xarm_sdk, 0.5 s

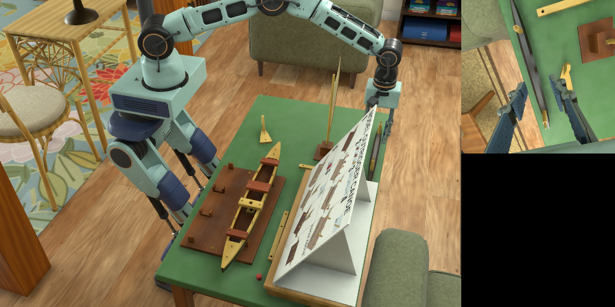R 688 99 80, 0 -1 -100, -100 -1 0, 44. Base. Camera 720 -1133 1001, -30 71 -64, 94 35 -6
arm.set_servo_cartesian([688.5, 99.5, 79.6, 180.0, -0.5, -89.3])
arm.set_gripper_position(270)
base.move(0.0, 0.0, 0.0)

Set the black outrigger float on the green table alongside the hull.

arm.set_servo_cartesian([697.2, 111.9, 65.3, 180.5, -0.3, -89.3])
base.move(0.0, 0.1, 0.0)
